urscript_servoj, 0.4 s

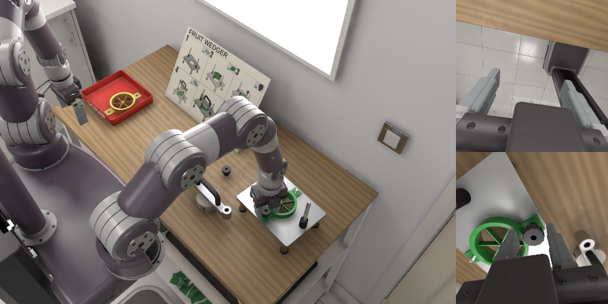R joints 4 55 26 80 -1 18 110, 473 -220 1014, 0 -1 -100, -92 40 0, 44. L joints 50 5 48 111 0 16 -49, 239 398 1155, 0 1 -100, 0 -100 -1, 94. Torso joints 980. Base. Camera -87 -612 2129, 44 44 -78, 71 -70 0
servoj([0.0729, 0.9665, 0.4473, 1.4029, -0.0150, 0.3206, 1.9268]) # right
rq_move(136) # right
servoj([0.8663, 0.0912, 0.8349, 1.9298, -0.0053, 0.2754, -0.8623]) # left
rq_move(0) # left
set_torso([0.980])
set_base([0.000, 0.000, 0.0000])

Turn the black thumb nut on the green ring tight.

servoj([0.0743, 0.9651, 0.4516, 1.4004, -0.0078, 0.3175, 1.0376]) # right
